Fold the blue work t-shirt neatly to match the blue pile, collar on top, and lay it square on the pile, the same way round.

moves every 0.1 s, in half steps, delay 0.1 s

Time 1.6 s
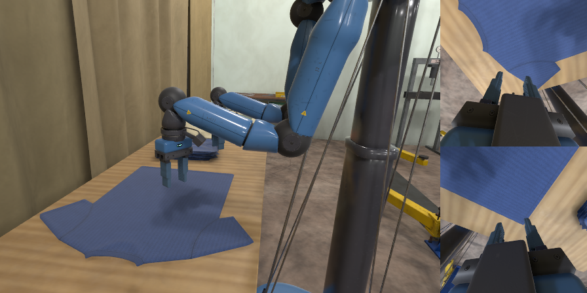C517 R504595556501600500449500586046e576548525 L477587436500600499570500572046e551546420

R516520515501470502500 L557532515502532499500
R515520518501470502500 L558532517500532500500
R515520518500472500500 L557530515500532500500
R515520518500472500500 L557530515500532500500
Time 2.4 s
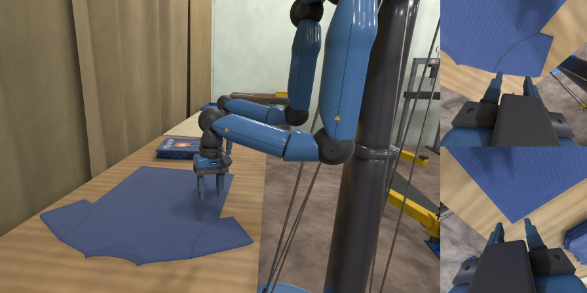C517 R511605563500600500417500555046e580548524 L502601443500600500596500529046e575548415

R515520518500472500500 L557530515502532499500
R515520518500472500500 L558530517500532500500
R515520516500472500500 L553530516500530500500
R512518515500476500500 L547526512500528500500
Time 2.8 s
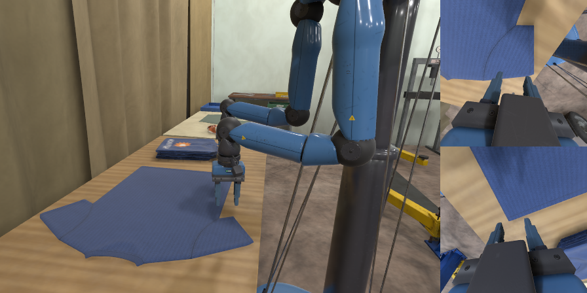C517 R515609567500600500406500535046e581548523 L514608446500600500600500504046e584547410

R511514513500480500500 L540522510500524500500
R508512510503482501500 L533518509502520499500
R507510506503486501500 L528514506502514499500
R507506506500490500500 L521510505500510500500
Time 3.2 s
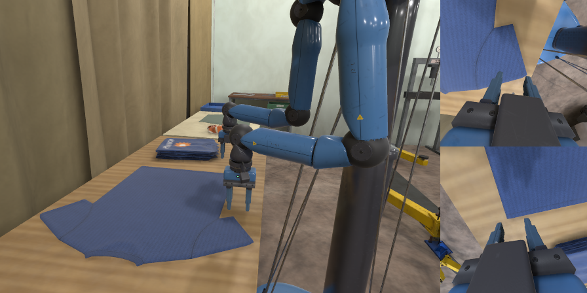C517 R517613570500600500402500520046e581548523 L523612449500600500599500487046e589546405

L512506504500508500500
hold
L500500500
R500500500
hold
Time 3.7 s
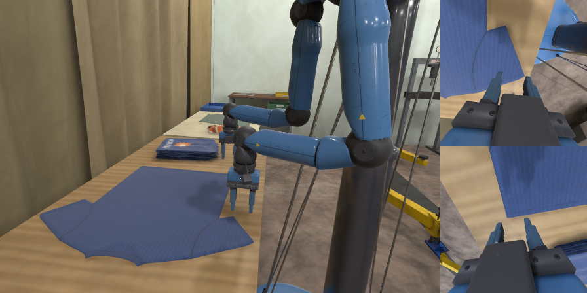C517 R517613570500600500401500517046e581548523 L525614449500600500598500483046e590546403

L502500499
R501500497500498500500 L504500499 B501500499
L505500496500498500500 B502499498
R500500496 L505500496 B503499497
R502500493 L507500495 B504499497
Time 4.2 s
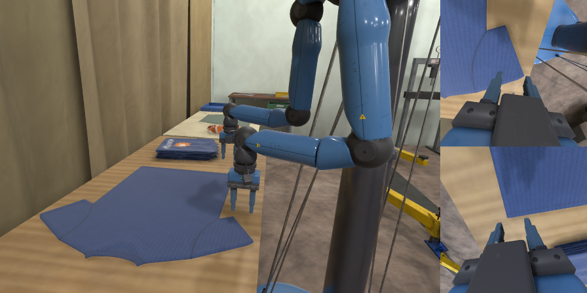C517 R517613570500600500401500517046e581548523 L525614449500600500599500483046e590545403

R503500492500498500500 L510500494499498498500 B505499496
R505500490 L513500490 B506499495
R505500490500498500500 L515500490500498500500 B506499494
R504500490500498500500 L516500487 B507498493
